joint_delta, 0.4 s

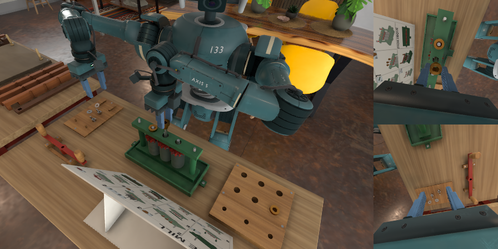R joints 133 79 -113 131 -72 99 -29, 307 -308 1026, 0 0 -100, 99 -16 0, 51. L joints 100 14 -80 106 103 -99 -7, 349 -13 1032, 0 0 -100, -98 19 0, 29. Torso joints 357. Base. Camera 740 201 1475, -66 -24 -72, -38 92 5

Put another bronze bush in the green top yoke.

L489501492506488508501471 B500500500
